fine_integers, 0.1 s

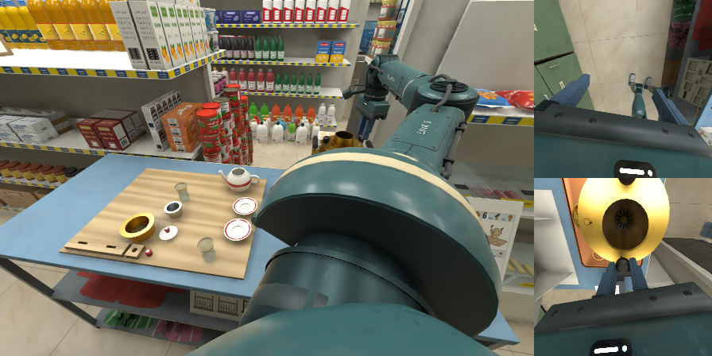R 66 -806 1071, 0 0 -100, 55 -84 0, 23. L 452 369 1133, 0 0 -100, 0 -100 0, 110. Base. Head -63 38. Camera 69 -77 1383, 36 -70 -62, -89 -46 0
6636,-80551,107052,-30099,-8959,61,2350,45205,36941,113323,-31414,-10,-3,11000,0,0,0,-10978,6629

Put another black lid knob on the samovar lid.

6602,-80394,106552,-30097,-8964,51,1348,45234,36963,113311,-31414,-11,-2,11000,12,3,0,-10957,6629
